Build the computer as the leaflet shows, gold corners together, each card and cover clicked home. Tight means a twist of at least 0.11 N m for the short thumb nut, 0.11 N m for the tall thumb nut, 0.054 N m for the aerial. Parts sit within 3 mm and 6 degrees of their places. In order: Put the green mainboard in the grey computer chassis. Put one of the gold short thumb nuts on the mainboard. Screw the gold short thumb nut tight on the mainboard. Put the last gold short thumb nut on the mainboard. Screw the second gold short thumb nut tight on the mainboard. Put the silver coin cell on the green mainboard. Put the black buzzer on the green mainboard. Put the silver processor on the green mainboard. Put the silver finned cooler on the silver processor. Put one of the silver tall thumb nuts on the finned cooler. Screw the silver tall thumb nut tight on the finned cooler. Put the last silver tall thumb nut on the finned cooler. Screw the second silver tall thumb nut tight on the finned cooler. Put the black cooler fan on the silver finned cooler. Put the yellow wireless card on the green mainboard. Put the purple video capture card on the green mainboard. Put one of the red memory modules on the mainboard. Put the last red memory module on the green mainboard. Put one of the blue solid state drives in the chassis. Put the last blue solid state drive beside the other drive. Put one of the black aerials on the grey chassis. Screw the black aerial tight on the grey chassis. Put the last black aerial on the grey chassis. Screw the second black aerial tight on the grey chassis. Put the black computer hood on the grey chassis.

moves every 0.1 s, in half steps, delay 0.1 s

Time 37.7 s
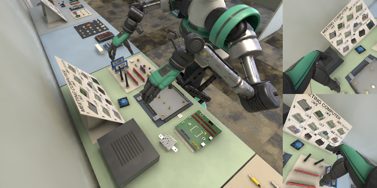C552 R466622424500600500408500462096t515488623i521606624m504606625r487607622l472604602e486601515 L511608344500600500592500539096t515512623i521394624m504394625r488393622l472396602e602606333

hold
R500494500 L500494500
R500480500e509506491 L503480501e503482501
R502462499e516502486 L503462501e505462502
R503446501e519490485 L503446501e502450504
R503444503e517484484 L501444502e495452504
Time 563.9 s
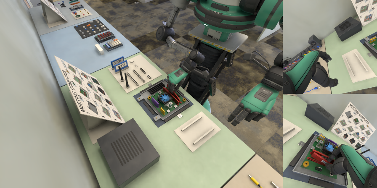C552 R538660386491599493410489457000t516539624i516554625m506545563r490543556l478542551e532625479 L586618323500600500573500569068t515495625i523412626m506411626r490460566l479461559e680598365

hold
hold
hold
hold
hold
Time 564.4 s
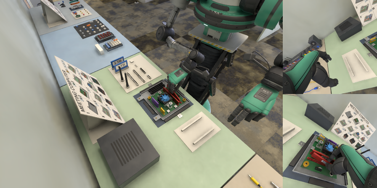C552 R538659386491599494410490457000t516538624i516554625m506545563r490543556l478542551e532625479 L586618323500600500573500569068t515495625i523412626m506411626r490460566l479461559e680598365

R502498499503500501500
R503498501504500500500
R503498501505500502500
R502500499
R499502498503500501500
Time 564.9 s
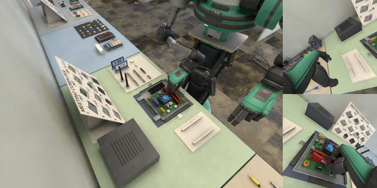C552 R538659386491600496410490457000t516538624i516554625m506545563r490543556l478542551e533625478 L586618323500600500573500569068t515495625i523412626m506411626r490460566l479461559e680598365

R497502497
R495502498
R497502497
R498502496
R503502497
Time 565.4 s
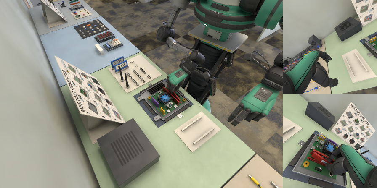C552 R537659385490600497410490457000t516538624i516554625m506545563r490543556l478542551e533625477 L586618323500600500573500569068t515495625i523412626m506411626r490460566l479461559e680598365

R505500498
R507502497
R505502498
R503502497
R499502498497500499500
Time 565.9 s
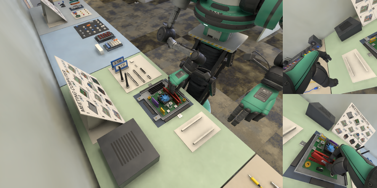C552 R538659384490599497411490456000t516539624i516554625m506545563r490543556l478542551e534625476 L586618323500600500573500569068t516495625i523412626m506411626r490460566l479461559e680598365

R497504499494500496500
R499504503494500496500
R500504504497500497500
R502504505
R502502504499500498500
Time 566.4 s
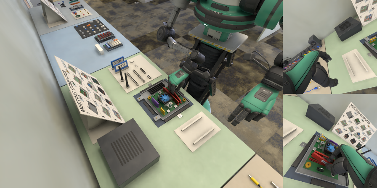C552 R538660384492599493410490457000t516539623i516554625m506545563r490543556l478542551e533625478 L586618323500600500573500569068t515495625i523412626m506411626r490460566l479461559e680598365

R498502505500500500500
R495500504
Rt501514495
hold
hold
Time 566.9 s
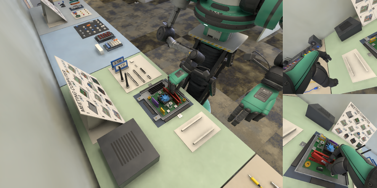C552 R538659385493599493410490457000t516538624i516554625m506545563r490543556l478542551e533626479 L586618323500600500573500569068t515495625i523412626m506411626r490460566l479461559e680598365

R498496501
R498490501
R498486501
R500486500
hold
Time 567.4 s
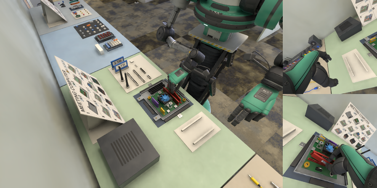C552 R538658385493599493410490457000t516538624i516554625m506545563r490543556l478542551e533625478 L586618323500600500573500569068t516495625i523412626m506411626r490460566l479461559e680598365

R500496500
hold
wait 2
R498502501
R498506505496502500500
R499508507495504498500
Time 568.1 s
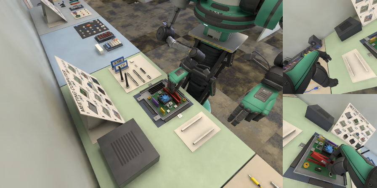C552 R538657385493599493410490457000t516538624i516554625m506545563r490543556l478542551e533625478 L586618323500600500573500569068t516495625i523412626m506411626r490460566l479461559e680598365

R500510504495504498500
R499510503
R501512502
R500512500
R500498500
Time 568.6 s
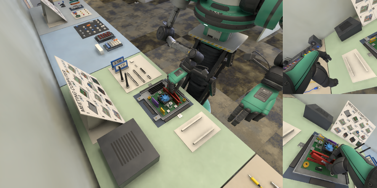C552 R538660386493599490409489459000t516538624i516554625m506545563r490543556l478542551e533626481 L586618323500600500573500569068t516495625i523412626m506411626r490460566l479461559e680598365

hold
hold
hold
hold
hold
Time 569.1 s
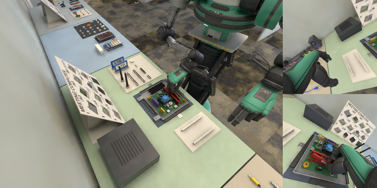C552 R538659386493599490409490459000t516538624i516554625m506545563r490543556l478542551e533626481 L586618323500600500573500569068t516495625i523412626m506411626r490460566l479461559e680598365

hold
R503500501501502502500
R504498500502502504500
R504498500504500505500
R504498500
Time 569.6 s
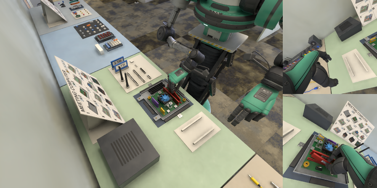C552 R538659386492599491409489460000t516538624i516554625m506545563r490543556l478542551e534626480 L586618323500600500573500569068t515495625i523412626m506411626r490460566l479461559e680598365

R502500499503500501500
R497502499
R494502496
R494502496
R498502496
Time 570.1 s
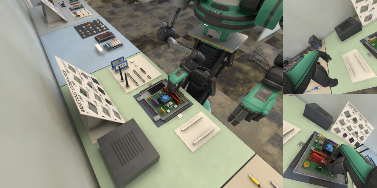C552 R538659385491599493409489460000t516538624i516554625m506545563r490543556l478542551e534626479 L586618323500600500573500569068t516495625i523412626m506411626r490460566l479461559e680598365

R501502497
R505502498
R507502497
hold
R505502496
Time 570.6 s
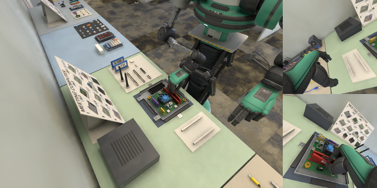C552 R539659385491599493409488460000t515538624i516554625m506545563r490543556l478542551e535626478 L586618323500600500573500569068t516495625i523412626m506411626r490460566l479461559e680598365

R501502497497500499500
R499504498495500498500
R499504503494500496500
R500504504496500495500
R501504506
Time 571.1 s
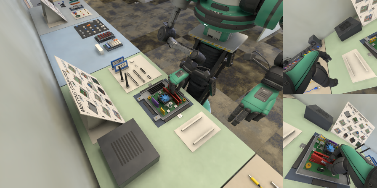C552 R539660384492599489409489460000t515538624i516554625m506545563r490543556l478542551e535626479 L586618323500600500573500569068t515495625i523412626m506411626r490460566l479461559e680598365

R502502504499500498500
R500502504
R497502503500500500500
R495502502
R496500502
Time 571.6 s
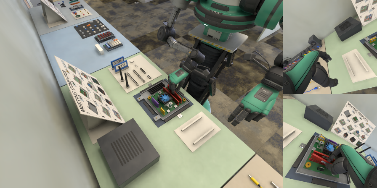C552 R539659385493599488409489460000t515538624i516554625m506545563r490543556l478542551e535626480 L586618323500600500573500569068t515495625i523412626m506411626r490460566l479461559e680598365

hold
hold
R498496501
R498490501
R500486500
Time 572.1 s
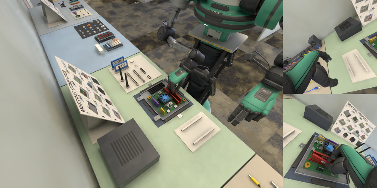C552 R538659385493599489409489460000t515538624i516554625m506545563r490543556l478542551e534626481 L586618323500600500573500569068t516495625i523412626m506411626r490460566l479461559e680598365

R500486500
hold
hold
hold
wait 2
R499500498504492500500
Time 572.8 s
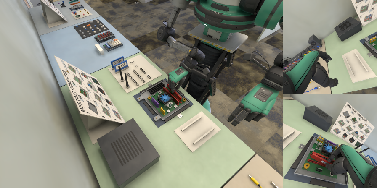C552 R538657385493599488409489460000t515538624i516554625m506545563r490543556l478542551e534626480 L586618323500600500573500569068t516495625i523412626m506411626r490460566l479461559e680598365

R495504498508480498500
R493506499510476498500
R496508500507482497500
R498510501504490498500
R498510501
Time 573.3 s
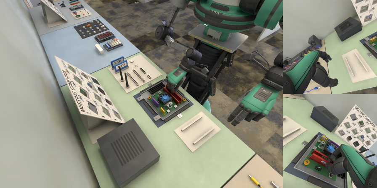C552 R537659385496600494416494447000t515538624i516554625m506545563r490543556l478542551e531625481 L585618323500600500573500569068t516495625i523412626m506411626r490460566l479461559e680598365

R501510502
R500510500
R500498500
hold
hold
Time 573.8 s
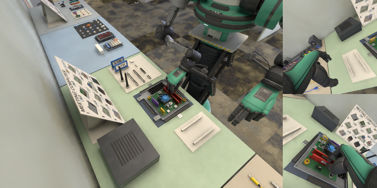C552 R537659385496600494416493446000t515538624i516554625m506545563r490543556l478542551e531625482 L586618323500600500573500569068t516495625i523412626m506411626r490460566l479461559e680598365

hold
hold
hold
R501500502
R503498501503500503500
R504498500506500504500
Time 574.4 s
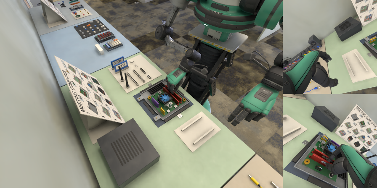C552 R537659385496600494416493446000t515538624i516554625m506545563r490543556l478542551e531625482 L586618323500600500573500569068t515495625i523412626m506411626r490460566l479461559e680598365

R504498500
R503500501503500503500
R497500499
R495502498
R494502496
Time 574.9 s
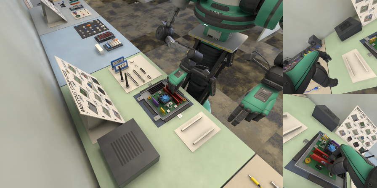C552 R538659385494600498416493446000t515538624i516554625m506545563r490543556l478542551e532625480 L586618323500600500573500569068t515495625i523412626m506411626r490460566l479461559e680598365

R497502497
R498502496
R503502497
R505502498
R507500497
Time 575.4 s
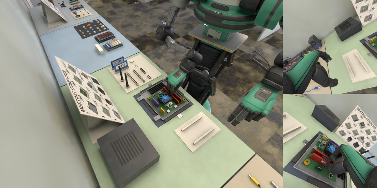C552 R537660384494600498416493446000t515538624i516554625m506545563r490543556l478542551e532625479 L586618323500600500573500569068t516495625i523412626m506411626r490460566l479461559e680598365

R507500497
R504502498499500498500
R499504498497500497500
R499504498496500495500
R500502500494500496500
